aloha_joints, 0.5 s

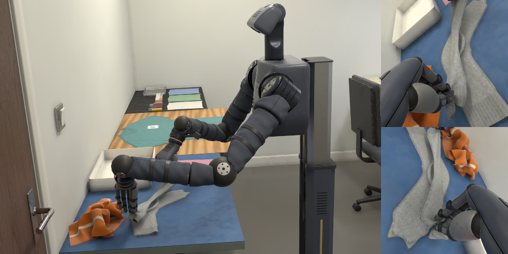R joints 26 20 -44 110 30 -77 8, 476 -19 70, 0 0 -100, 72 69 0, 0, tips 16 39 125, 24 52 126, 4 50 125, -12 47 122, -27 49 109. L joints 43 27 -18 62 69 -93 -77, 591 267 71, -1 0 -100, -11 99 0, 0, tips 15 -43 124, 22 -50 126, 4 -49 127, -12 -47 122, -28 -49 109. Torso joints 732. Base. Camera 372 1731 748, 0 -97 -26, -100 1 -6
[0.752, 0.478, -0.323, 1.082, 1.211, -1.630, -1.351, 0.00, 0.015, -0.043, 0.124, 0.022, -0.050, 0.126, 0.004, -0.049, 0.127, -0.012, -0.047, 0.122, -0.028, -0.049, 0.109, 0.462, 0.350, -0.761, 1.928, 0.524, -1.343, 0.143, 0.00, 0.016, 0.039, 0.125, 0.024, 0.052, 0.126, 0.004, 0.050, 0.125, -0.012, 0.047, 0.122, -0.027, 0.049, 0.109, 0.732, 0.000, 0.000, 0.000]

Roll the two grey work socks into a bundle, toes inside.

[0.588, 0.513, -0.293, 1.230, 1.221, -1.577, -1.337, 0.00, 0.017, -0.061, 0.117, 0.020, -0.040, 0.122, 0.005, -0.042, 0.123, -0.012, -0.047, 0.122, -0.028, -0.049, 0.109, 0.383, 0.311, -0.832, 1.915, 0.401, -1.279, 0.184, 0.00, 0.017, 0.060, 0.118, 0.020, 0.038, 0.120, 0.005, 0.044, 0.123, -0.012, 0.048, 0.122, -0.027, 0.050, 0.109, 0.732, 0.000, 0.000, 0.000]
